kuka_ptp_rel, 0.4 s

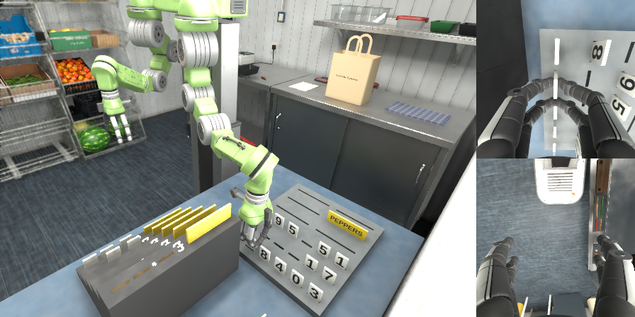R joints -32 -57 95 81 105 165 47, 314 -48 162, 0 0 -100, 0 100 0, 126, tips 18 -74 147, 18 74 147, -18 74 147, -18 -74 147. L joints 76 -6 64 46 48 -132 -22, 188 636 69, 0 0 -100, -99 -10 0, 0, tips 18 8 146, 18 -8 146, -18 -5 145, -18 5 145. Torso joints 767. Base. Camera 594 1031 678, -55 -65 -52, -78 63 4

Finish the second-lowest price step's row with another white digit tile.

L: PTP_REL {A1 -0.02, A2 -0.51, A3 2.90, A4 -0.84, A5 1.87, A6 -2.75, A7 1.89}
